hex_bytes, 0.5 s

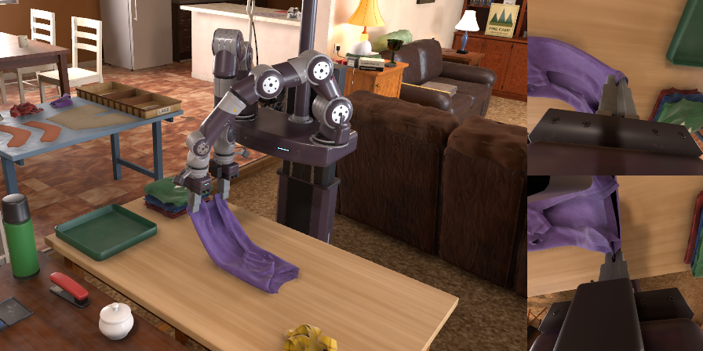R -101 753 1533, 0 100 0, -77 0 64, 4. L -189 753 1430, -9 99 6, -75 -11 65, 4. Base. Camera 1711, 2 40 91, 100 -5 0

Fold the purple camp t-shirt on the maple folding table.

7F681E80A807800800F2A802818805807800800FFF8199C9800
